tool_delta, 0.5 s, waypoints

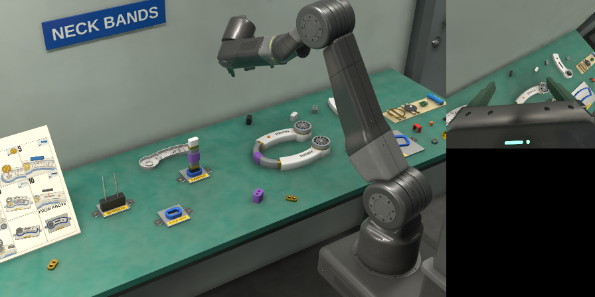R 84 914 1754, 19 78 59, 97 -24 0, 110. Base. Camera 1974, 0 57 82, 100 0 0

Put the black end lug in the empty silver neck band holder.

R542520527507497537500 B500500500
